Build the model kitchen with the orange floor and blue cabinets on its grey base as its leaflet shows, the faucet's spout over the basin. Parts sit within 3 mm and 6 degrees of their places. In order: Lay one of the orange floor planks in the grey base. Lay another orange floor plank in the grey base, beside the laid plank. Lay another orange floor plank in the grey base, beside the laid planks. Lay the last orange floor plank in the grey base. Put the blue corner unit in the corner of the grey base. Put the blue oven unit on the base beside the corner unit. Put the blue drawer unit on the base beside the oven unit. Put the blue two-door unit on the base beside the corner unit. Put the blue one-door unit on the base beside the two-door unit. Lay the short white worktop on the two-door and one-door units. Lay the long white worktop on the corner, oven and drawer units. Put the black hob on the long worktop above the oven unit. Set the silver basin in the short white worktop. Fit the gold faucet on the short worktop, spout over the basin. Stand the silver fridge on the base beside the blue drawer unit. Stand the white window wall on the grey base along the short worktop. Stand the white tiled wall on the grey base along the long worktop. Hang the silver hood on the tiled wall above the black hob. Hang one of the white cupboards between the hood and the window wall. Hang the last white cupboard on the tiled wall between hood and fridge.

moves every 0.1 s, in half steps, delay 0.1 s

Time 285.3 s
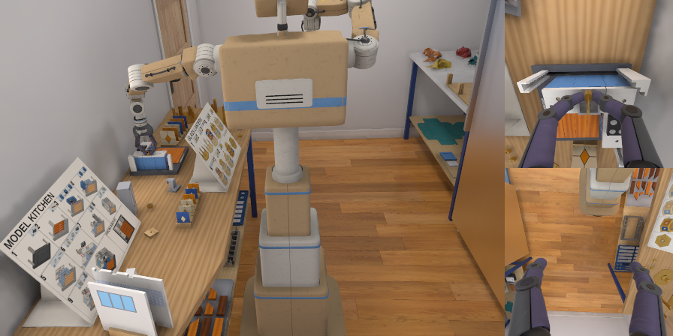C529 R558632708500600500400500508126t500426646i500574647e601555677 L360704685500600504400500505011t500513646i500485647e382602643

Li500497500
hold
hold
L504480495
L504448495
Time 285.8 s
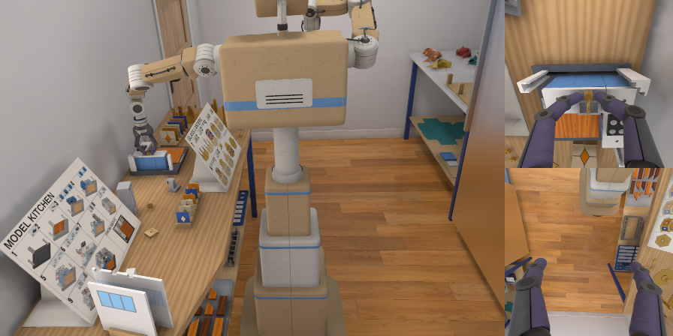C529 R558632708500600500400500508126t500426646i500574647e601555677 L360704685500600504400500506019t500517646i500482647e382602643

L501436483t500501500
L499452456
L497474423t500512500i500489500
L496480397t500521500i500480500
L497482379e496418451
